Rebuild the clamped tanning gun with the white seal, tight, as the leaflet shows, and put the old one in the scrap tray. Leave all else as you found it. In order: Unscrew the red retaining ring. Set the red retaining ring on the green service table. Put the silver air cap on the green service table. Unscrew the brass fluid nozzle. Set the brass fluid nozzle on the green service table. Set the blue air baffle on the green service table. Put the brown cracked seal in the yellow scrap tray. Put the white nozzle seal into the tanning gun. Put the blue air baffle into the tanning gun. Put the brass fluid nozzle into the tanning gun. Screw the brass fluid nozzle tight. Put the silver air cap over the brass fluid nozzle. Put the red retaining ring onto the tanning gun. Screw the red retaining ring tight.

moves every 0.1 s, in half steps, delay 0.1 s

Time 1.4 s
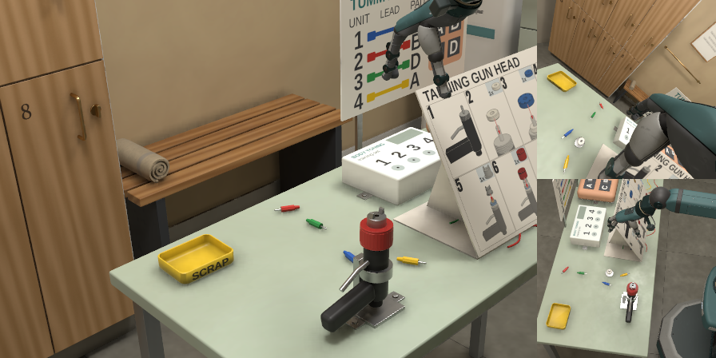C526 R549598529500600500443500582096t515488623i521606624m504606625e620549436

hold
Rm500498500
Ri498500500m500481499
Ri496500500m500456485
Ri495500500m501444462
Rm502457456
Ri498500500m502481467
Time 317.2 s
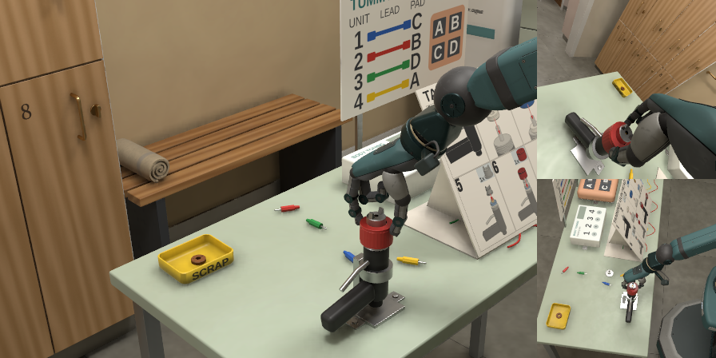C526 R530638493500600500419500558026t515518624i515574625m506544563e622549432

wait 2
Rt501509499i501492499m500500501
Rt500498500i500502500m500500502
Rt499495500i501505500m500500503
Rt493496500i507504500
Rt485501500i514499500m500500503
Rt480507500i519493500
Rt483509499i516491500
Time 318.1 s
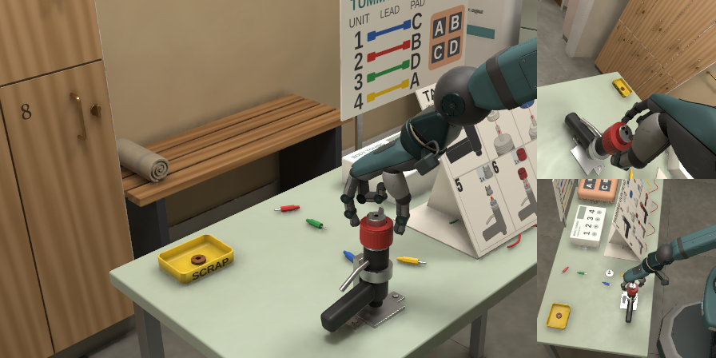C526 R530637493500600500419500558031t505514625i525577625m506544567e622549432

Rt493511500i507491500m500500501
Rt503512500i498489499
Rt508514501i493487498m500500501
Rt510509501i493490498
Rt510508501m500500501
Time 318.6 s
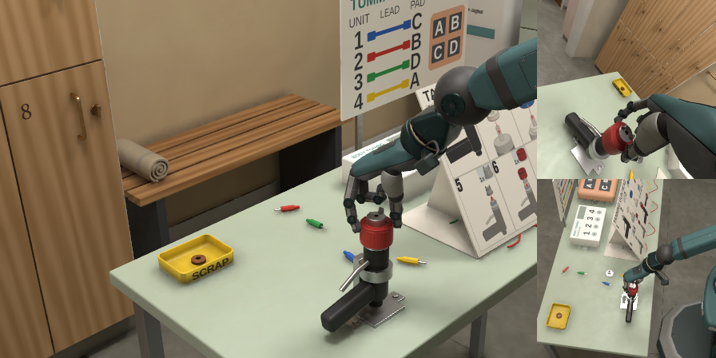C526 R530637493500600500419500558015t495525625i535567625m506544568e622549432

Rt511507500i492492498
Rt513507499i491492497
Rt515507499i489493497
Rt516508498i489492497m500500501
Rt516510498i489491497
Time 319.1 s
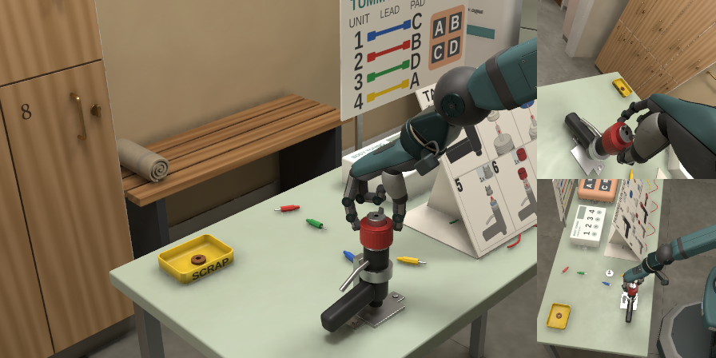C526 R530638493500600500419500558023t502520625i527571626m506544569e622549432

Rt515511498i491489498
Rt513513498i494488498
Rt507500500i495500500
Rt505498500i498503500
Rt503496499i499504499
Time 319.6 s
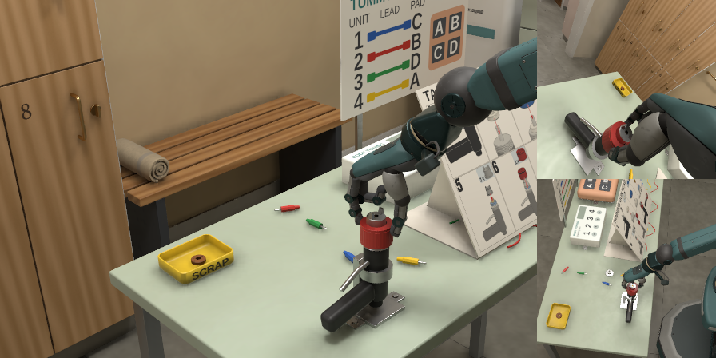C526 R530638493500600500419500558028t515516625i514575626m506544570e622549432

Rt498497499i503503499
Rt488500500i512500500
Rt479505500i519495500
Rt478509499i520491500
Rt487510499i512491500
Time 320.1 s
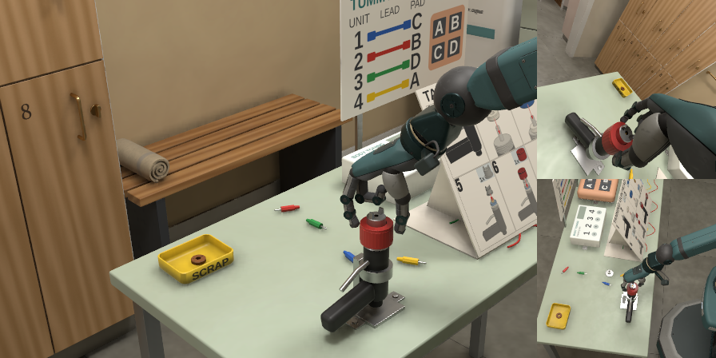C526 R530637493500600500419500558029t502516625i529576625m506544570e622549432

Rt498512500i502489499
Rt507513501i495488499
Rt509513501i493488498
Rt510508501i493491498
Rt511507500
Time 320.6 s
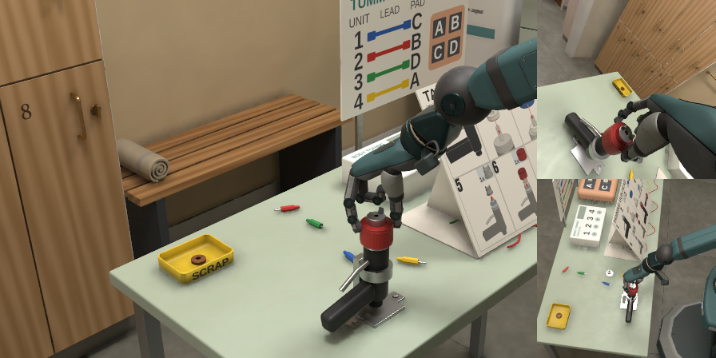C526 R530637493500600500419500558014t495526625i535566625m506544570e622549432

Rt512506499i491492497
Rt514506499i490493497
Rt515507498i489493497
Rt516509498i489492497
Rt515510498i490491498
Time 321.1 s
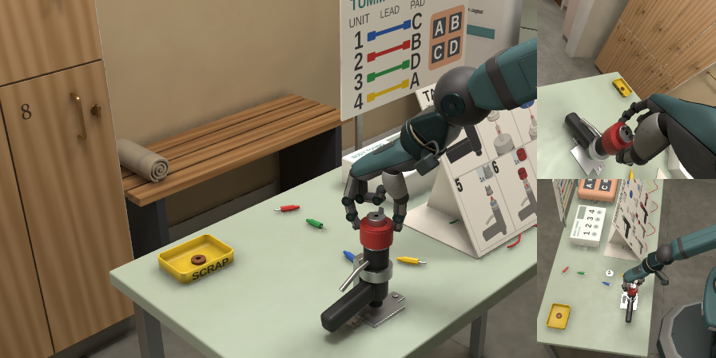C526 R530638493500600500419500558023t504520624i526572625m506544570e622549432

Rt514512498i492489498
hold
Rt505499500i497502500
Rt503496500i498505500
Rt500496500i500505500
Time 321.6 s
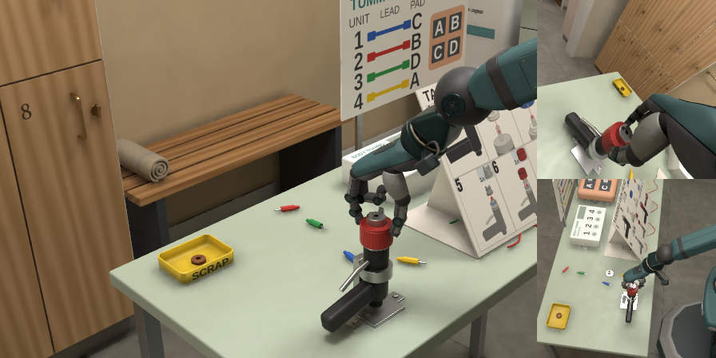C526 R530638493500600500419500558028t516516625i514575625m506544570e622549432

Rt492498500i508502500
Rt482502500i517497500
Rt477508500i521492500
Rt483510499i516491500
Rt494511499i506490499
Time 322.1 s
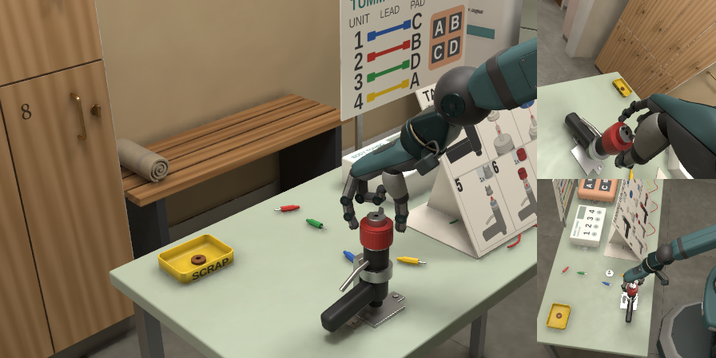C526 R530637493500600500419500558029t501515625i529576626m506544570e622549432

Rt504513500i497488498
Rt509513500i493487497
Rt510508501i493490498
Rt510507500i493491498
Rt512506500i492492498
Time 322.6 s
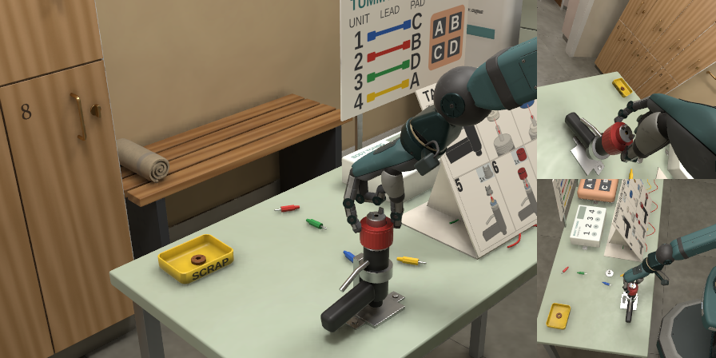C526 R530638493500600500419500558015t496525625i535567625m506544570e622549432

Rt513507499i491493497
Rt514507499i489493498
Rt515508498i488492497
Rt515510498i489491498
Rt514512498i491490498
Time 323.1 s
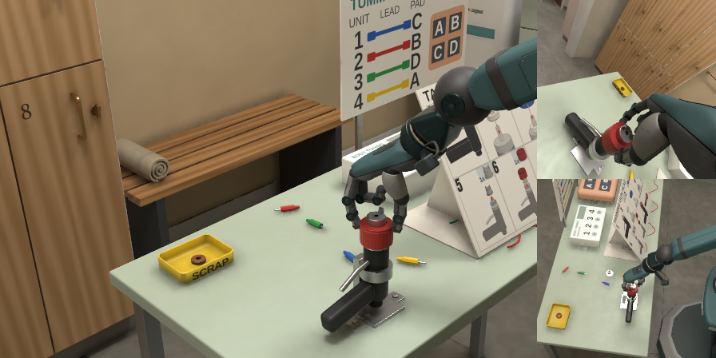C526 R530638493500600500419500558025t507519625i523573625m506544570e622549432

Rt511513498
Rt505500500i496501500
Rt503497500i498504500
Rt501496500i498505500
Rt495497500i504503500
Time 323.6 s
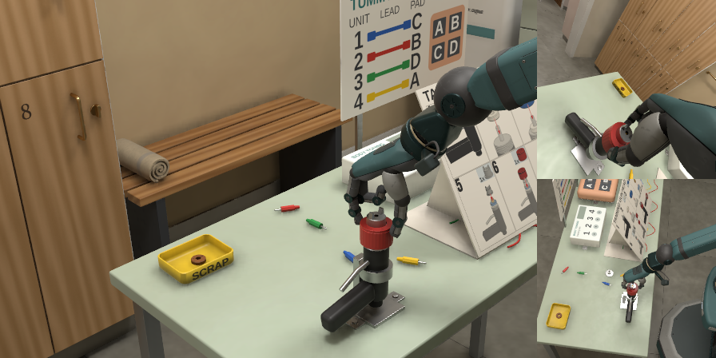C526 R530638493500600500419500558030t517515625i514576625m506544570e622549432

Rt486500500i514499500
Rt479506500i521494500
Rt480509499i519491500
Rt489511499i510491499
Rt500512500i500489499
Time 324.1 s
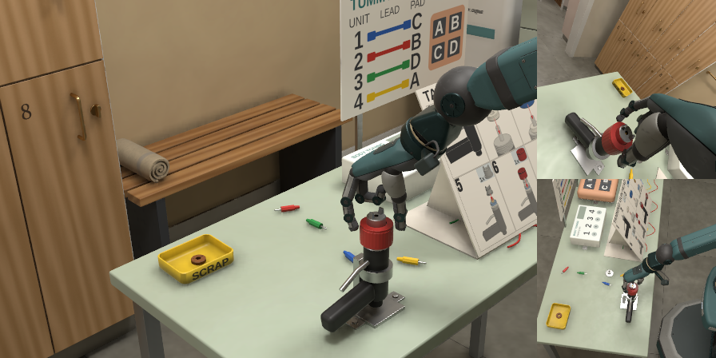C526 R530637493500600500419500558024t495519625i536572626m506544570e622549432

Rt507514500i494487498
Rt510509501i493489498
Rt510508500
Rt511507500i492492498
Rt513507499i491492497
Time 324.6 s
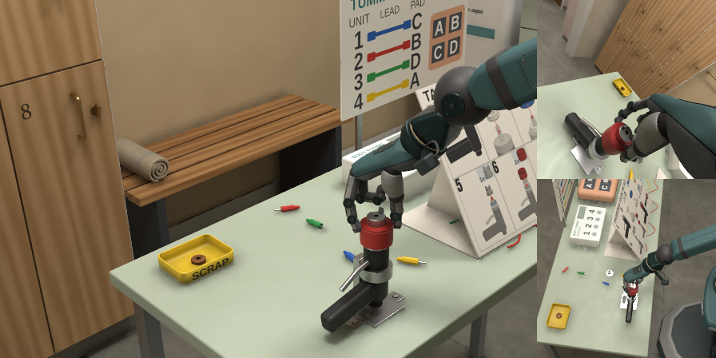C526 R530637493500600500419500558015t496525625i535567625m506544570e622549432

Rt514507499i489493497
Rt515508498i489492497
Rt516509498i489491497
Rt515511498i490490498
Rt513513498i493489498
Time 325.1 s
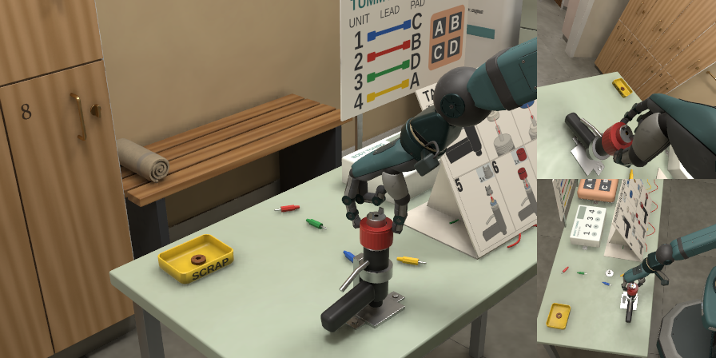C526 R530638493500600500419500558025t506518624i523573625m506544570e622549432

Rt508501500i495500500
Rt505498500i498502500
Rt503496500i499504500
Rt499497500i502503500
Rt490499500i510501500
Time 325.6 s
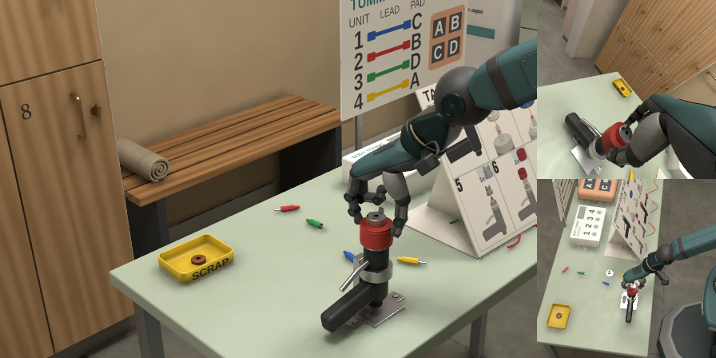C526 R530637493500600500419500558031t517514625i514577625m506544570e622549432

Rt481504500i518496500
Rt478509499i521492500
Rt485510499i514491500
Rt496512500i504490499
Rt505513500i496488498
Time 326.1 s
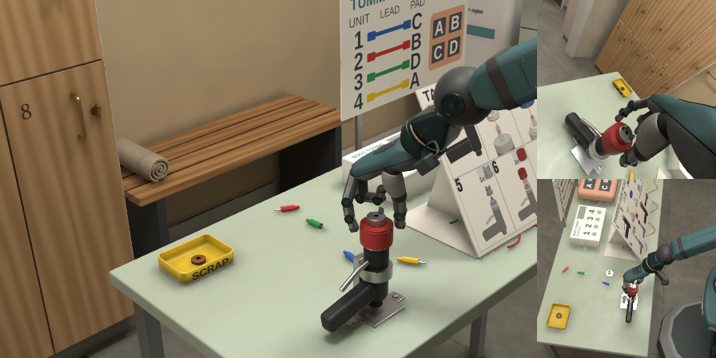C526 R530637493500600500419500558023t495520624i536572626m506544570e622549432

Rt509513500i493487497
Rt510509501i493490498
Rt510507500i492491498
Rt512507500i491492498
Rt513507499i490492497
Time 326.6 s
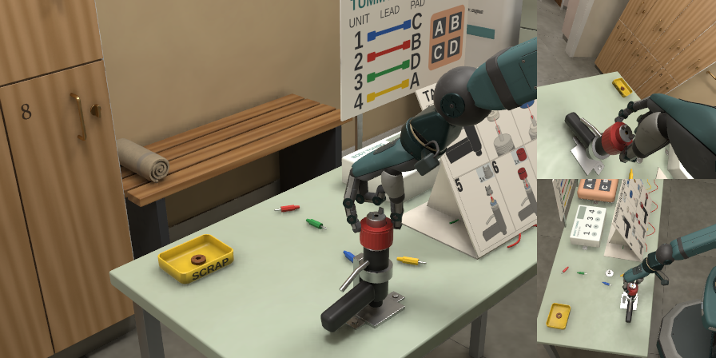C526 R530638493500600500419500558017t497524625i534568625m506544570e622549432

Rt514507498i489492497
Rt515509498i489492497
Rt516510498i490490497
Rt514511498i492489498
Rt512513498
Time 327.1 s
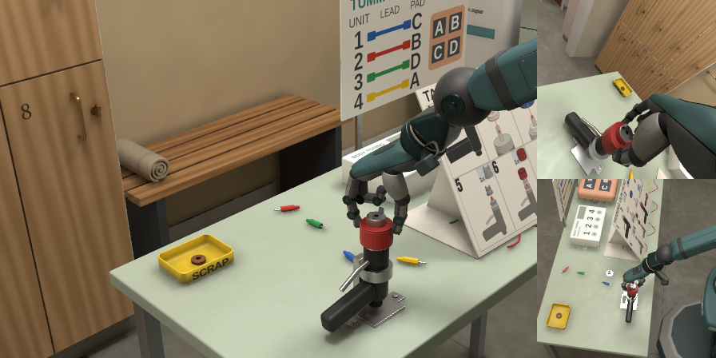C526 R530638493500600500419500558026t510518625i519574625m506544570e621549433

Rt506499500i497501500
Rt503496500i498504500
Rt501496500i499504500
Rt494498500i506503500
Rt484502500i515499500
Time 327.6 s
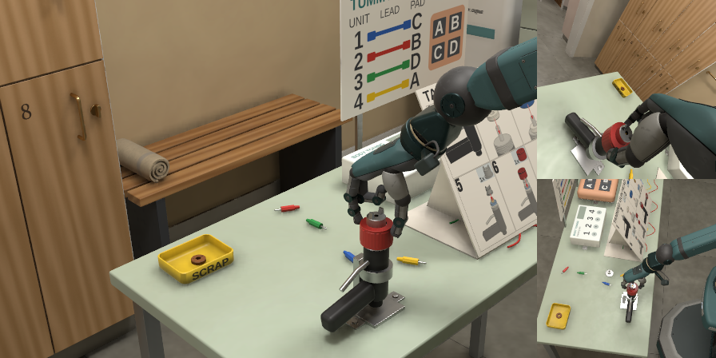C526 R530637493500600500419500558032t517514625i514578625m506544570e622549432

Rt478507500i521493500
Rt481509499i518491500
Rt491511499i508490499
Rt502513500i499488499
Rt508514500i493487497
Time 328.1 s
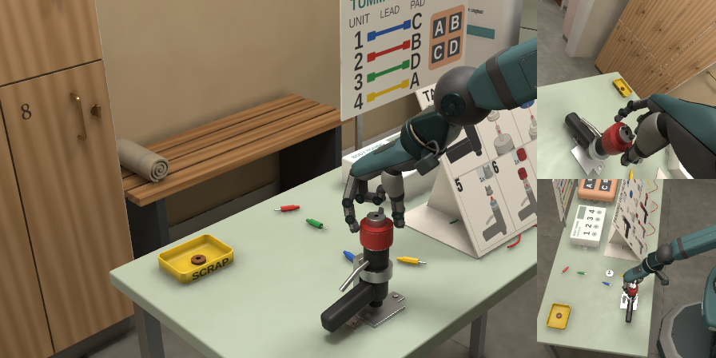C526 R530637493500600500419500558020t493522624i537570626m506544570e622549432

Rt511509501i493490498
Ri493491498
Rt512506500i492492497
Rt513506499i491492497
Rt514507499i489493497
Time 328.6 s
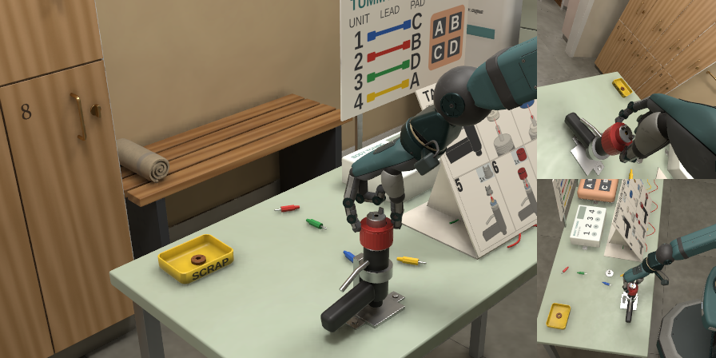C526 R530637493500600500419500558017t498524625i533568625m506544570e622549432

Rt515508498i489492497
Rt515509498i489491497
Rt515511498i491489498
Rt513512498i494489498
Rt507500500i496501500
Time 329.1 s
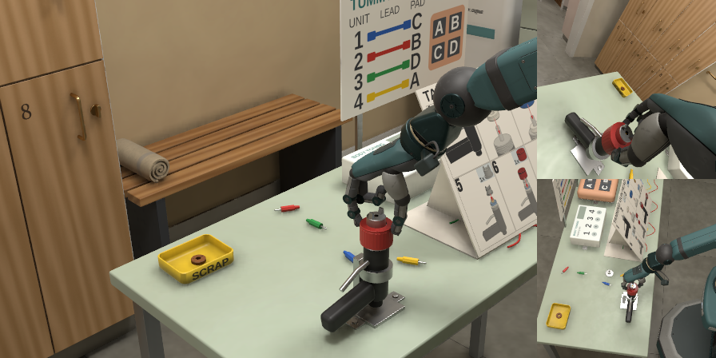C526 R530638493500600500419500558026t512518625i517574625m506544570e622549432

Rt504497500i498503500
Rt502496499i498505500
Rt497497500i503503500
Rt488499500i512500500
Rt480505500i520495500
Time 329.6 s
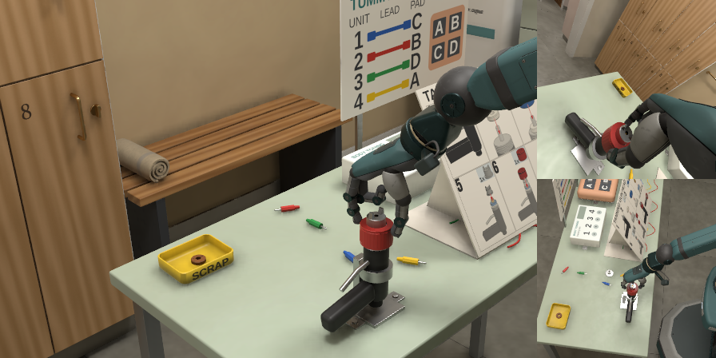C526 R530637493500600500419500558033t515514624i515578625m506544570e622549432

Rt479509499i520491500
Rt487510500i512491500
Rt498512500i502489499
Rt506513501i494488498
Rt509513500i493487497
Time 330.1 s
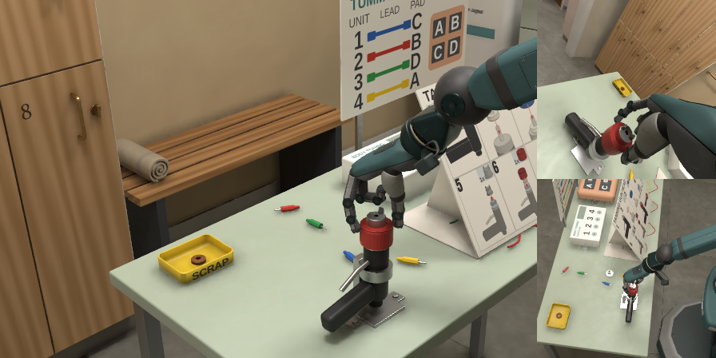C526 R530637493500600500419500558018t494523624i537568625m506544570e622549432

Rt510508501i493490498
Rt511507500i493491498
Rt512507500i491492498
Rt514507499i490492497
Rt515508498i488492497
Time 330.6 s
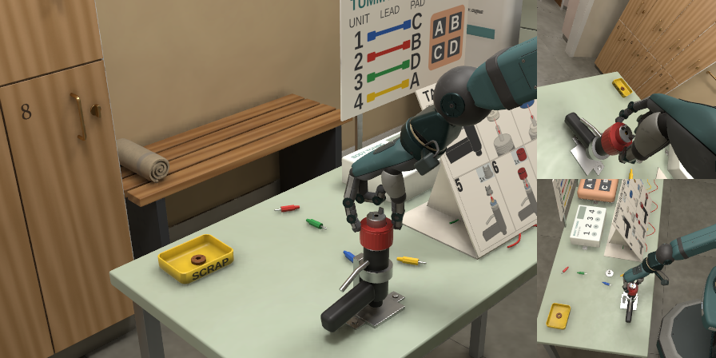C526 R530637493500600500419500558019t499523625i532569626m506544570e622549432

Rt516509498i488492497
Rt515511498i489490498
Rt514513498i492489498
hold
Rt505499500i497501500
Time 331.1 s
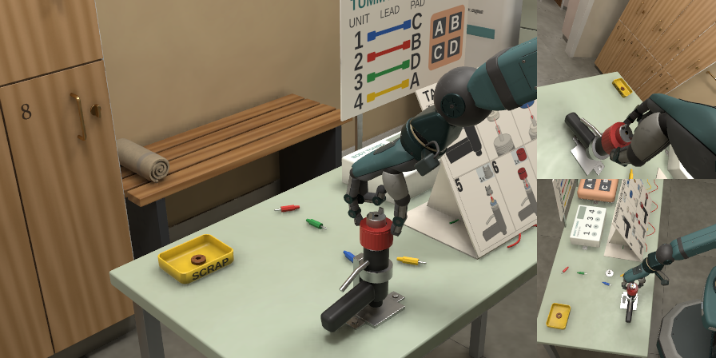C526 R530638493500600500419500558027t514517625i515575626m506544570e622549432

Rt503496500i499504500
Rt500496500i501504500
Rt492498499i508502499
Rt482503499i517497499
Rt478508500i521492500
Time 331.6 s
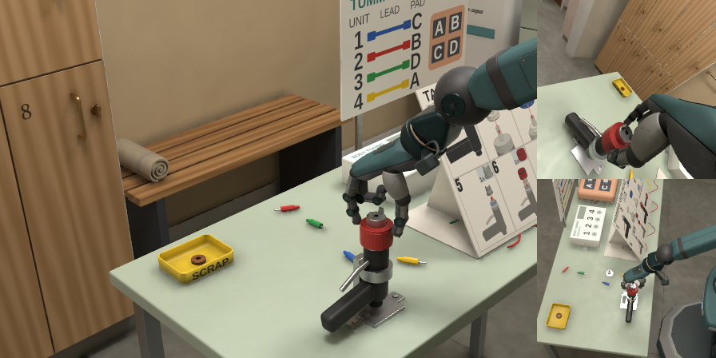C526 R530637493500600500419500558032t513514625i518578625m506544570e622549432

Rt483510499i516491500
Rt494511500i506490500
Rt504513500i497488498
Rt509513500i493487498
Rt510508501i493490498
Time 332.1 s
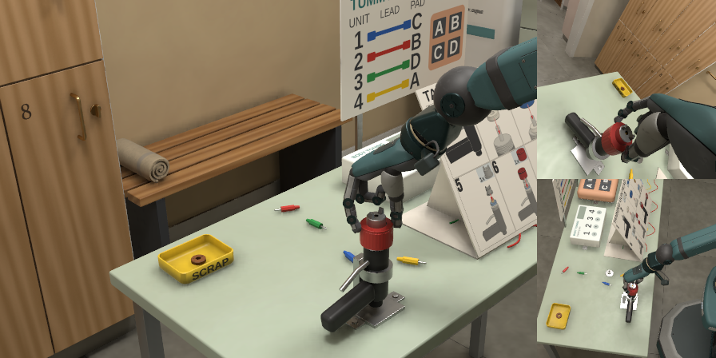C526 R530637493500600500419500558014t495526624i536566625m506544570e622549432

Rt510507500i493492498
Rt512506500i492492498
Rt513506499i491493497
Rt514507499i489493497
Rt516508498i489492497
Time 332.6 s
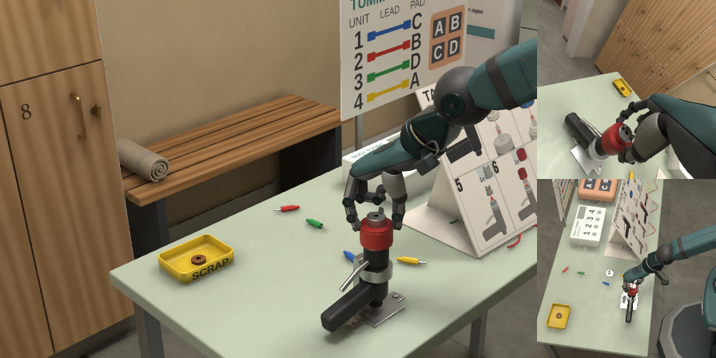C526 R530637493500600500419500558019t499523624i531569625m506544570e622549432

Rt515510498i489491498
Rt514511498i491490498
Rt512513498
Rt506500500i496501500
Rt504497500i498504500
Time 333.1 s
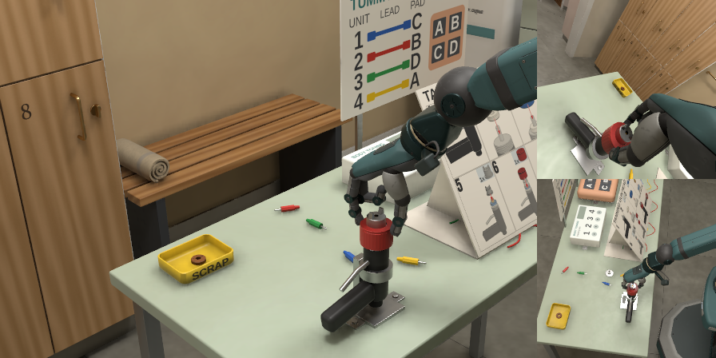C526 R530638493500600500419500558027t514517625i515574625m506544570e622549432

Rt502496500i499504500
Rt495497500i504503500
Rt486500500i514499500
Rt478506500i520494500
Rt480510499i519491500
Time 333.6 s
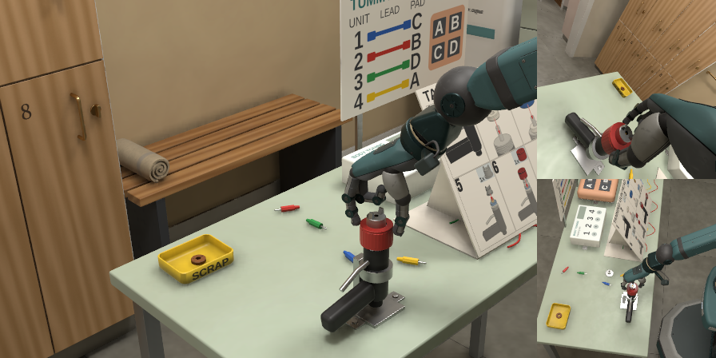C526 R530637493500600500419500558032t508514625i523578626m506544570e622549432

Rt489511499i510491500
Rt501513500i501489499
Rt508513500i494487498
Rt511509501i493489498
Ri493491498
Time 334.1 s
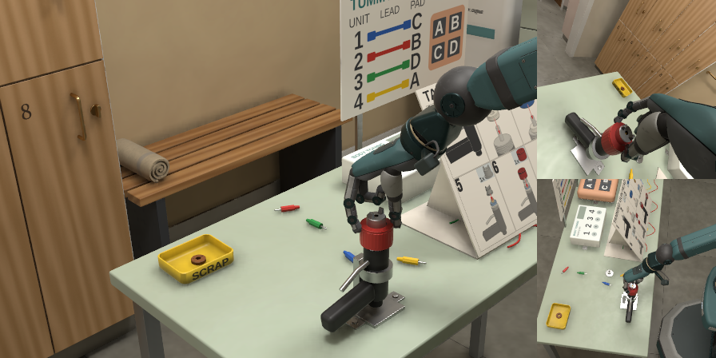C526 R530637493500600500419500558014t495526625i536566625m506544570e622549432

Rt511506500i492492497
Rt512506499i491492497
Rt514507499i490493497
Rt515508498i489492497
Rt515509498i489492497
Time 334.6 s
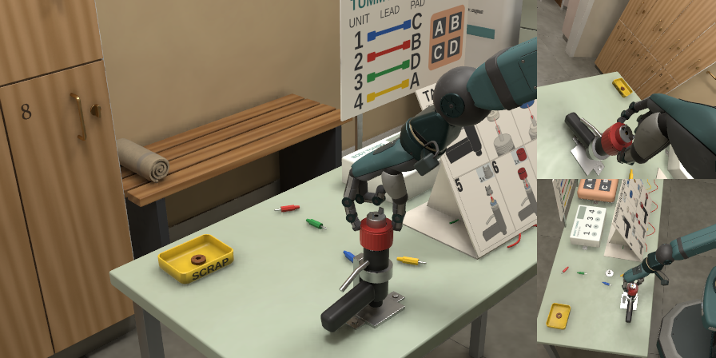C526 R530638493500600500419500558021t502521625i528571625m506544570e622549433

Rt514511498i490490498
Rt513512498i493489498
Rt508500500i495501500
Rt506498500i497503500
Rt504496500i498505500
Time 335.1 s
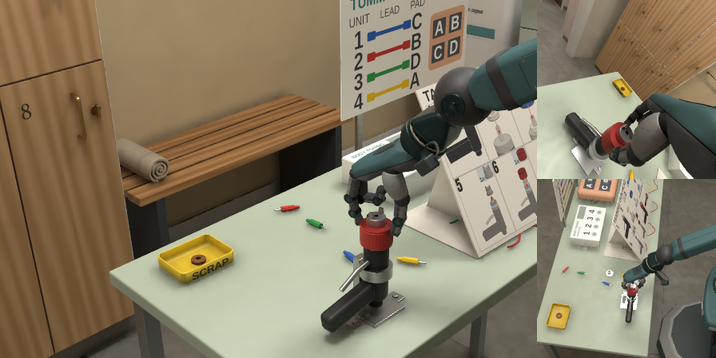C526 R530638493500600500419500558028t515517625i515575625m506544570e622549432

Rt499497500i501503500
Rt490499500i510501500
Rt481503500i519496500
Rt478508499i521492500
Rt485510499i514491500
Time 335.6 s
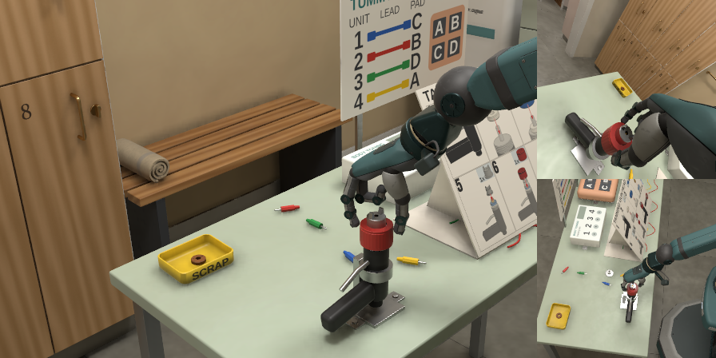C526 R530637493500600500419500558030t504515625i527577626m506544570e622549432

Rt496512500i504489499
Rt505513500i495488498
Rt509513500i493487497
Rt510508501i493490498
Rt511507500i493491498
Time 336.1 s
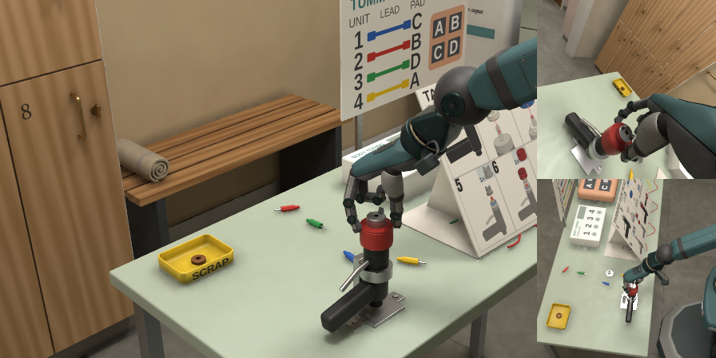C526 R530637493500600500419500558014t495526624i535566625m506544570e622549432

Rt512507500i491492498
Rt514506499i490493497
Rt516506499i489493497
Rt517507498i488493497
Rt518508499i489492498
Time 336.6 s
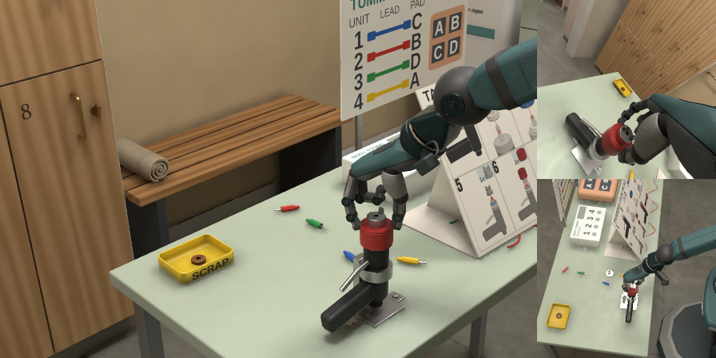C526 R530637493500600500418500558020t501522624i527570625m506544570e622549432

Rt517510499i490491498
Rt516511499
Rt511498500i495502500
Rt510495500i497505500
Rt507495500i498505500
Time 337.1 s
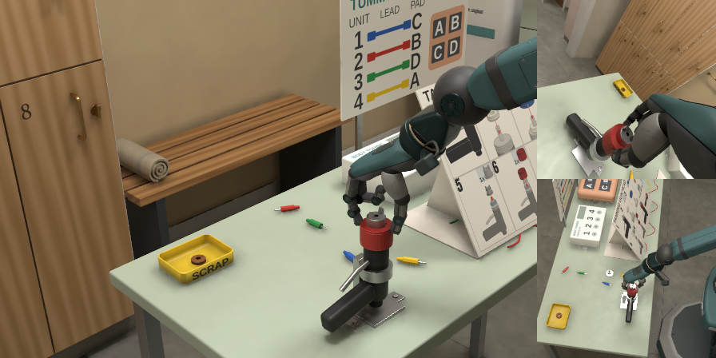C526 R530637492500600500418500558028t511516624i515575625m506544570e622549432

Rt497498500i506503500
Rt485502500i515498500
Rt478507500i521493500
Rt481509500i518491500
Rt491511500i508490500
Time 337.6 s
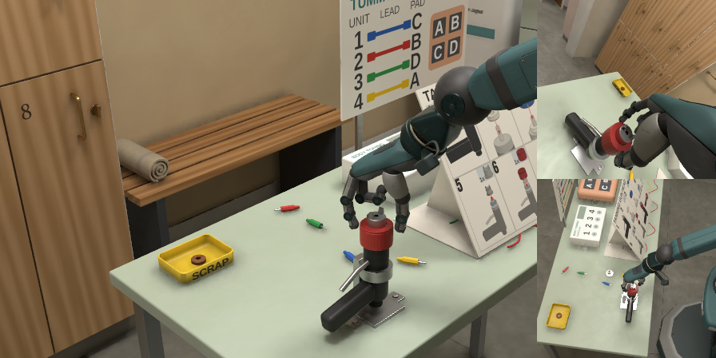C526 R530638493500600500419500558030t503515625i528576626m506544570e622549432

Rt502513500i498488498
Rt509514500i493487497
Rt511509501i493490498
Ri493491498
Rt511507500i492491498
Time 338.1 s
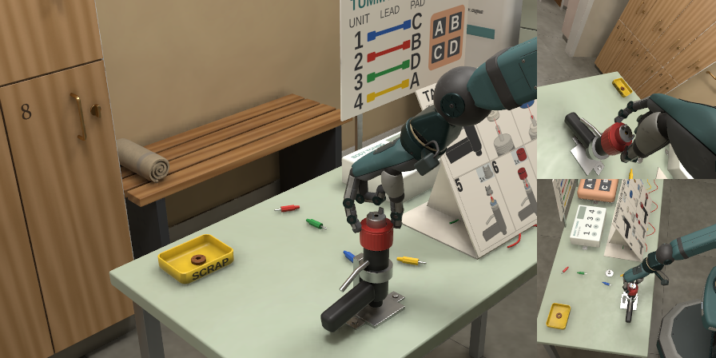C526 R530638493500600500419500558016t496525625i535567625m506544570e622549432

Rt513507499i491492497
Rt514507498i489493497
Rt517507498i489493497
Rt519508499i488492498
Rt519509499i489491498
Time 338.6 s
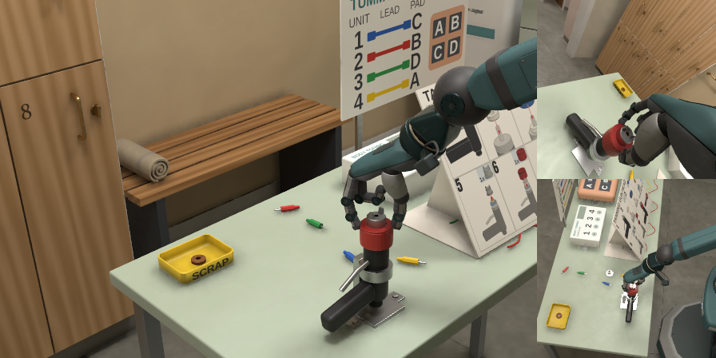C526 R530637492500600500418500558021t502521623i525571625m506544570e622549432

Rt516510499
Rt511510499i496490498
Rt509505499i497496499
Rt509498500i497503500
Rt509495500i497506500
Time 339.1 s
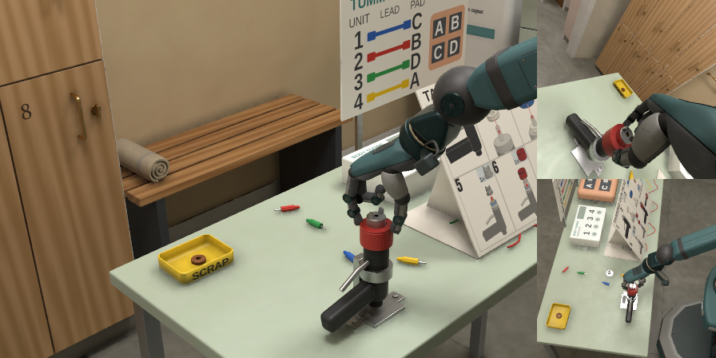C526 R530637492500600500418500557027t509517624i515574625m506544570e622549432

hold
Rt501498500i500502500
Rt499499500i502501500
Rt498500500
Rt500501500i500501500
Rt499501500i500501500m500499504
hold
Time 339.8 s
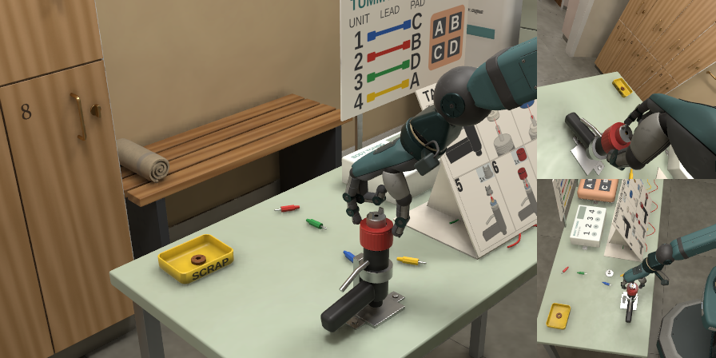C526 R530638493500600500419500558033t516513624i515579625m506544570e622549432

Rt499497500i501504500
Rt499487500i500514500m500500502
Ri500513500
Rt500490500
hold
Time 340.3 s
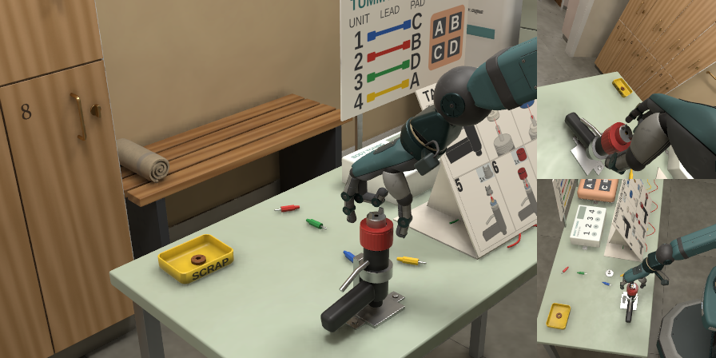C526 R530637493500600500419500558044t515507624i515588626m506543574e622549432

hold
R500498500
R500488500
R500472500
R502454498
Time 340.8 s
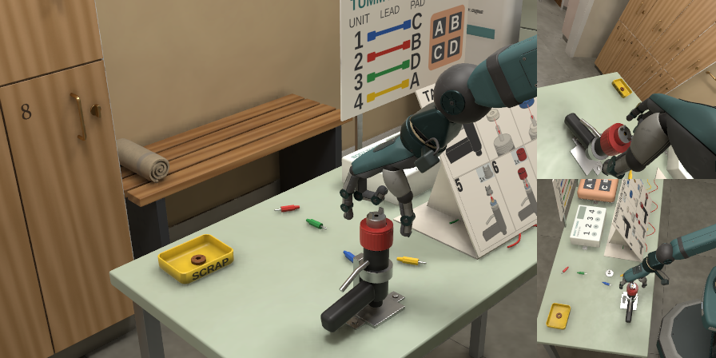C526 R530636493500600500419500558053t515500624i515593625m506543575e622549432

R506440497
R518440488
R529446480
R531458478
R527470481
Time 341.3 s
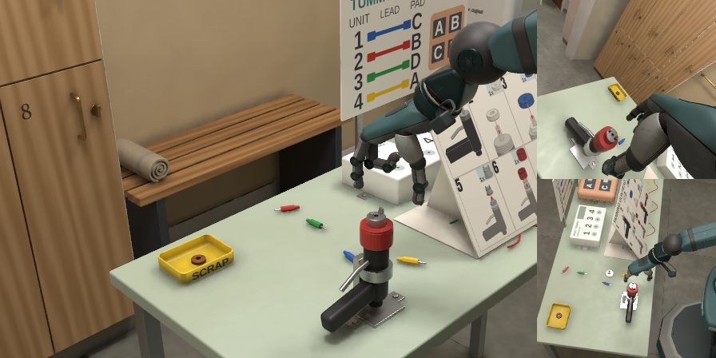C526 R534623491500600500419500558053t515500624i515593625m506543575e629549427

R516486488
R507494495
hold
hold
hold
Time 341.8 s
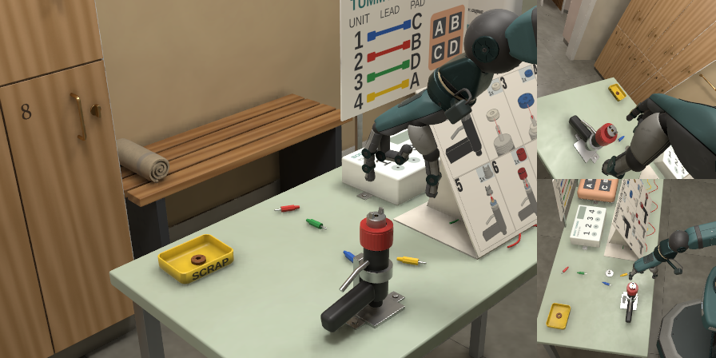C526 R537619488500600500419500558053t515500624i515593625m506543575e634550423

hold
hold
hold
hold
hold
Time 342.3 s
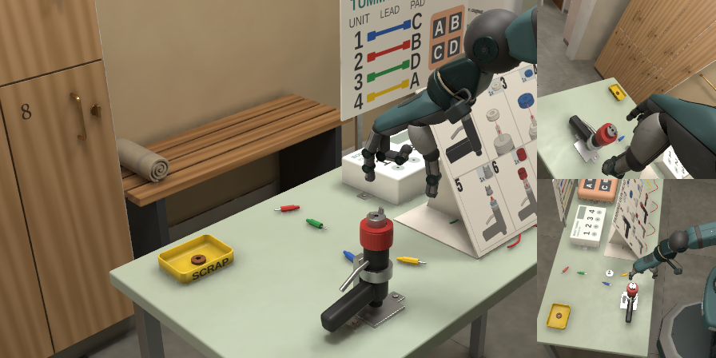C526 R537619488500600500419500558053t515500624i515593625m506543575e634550424

done
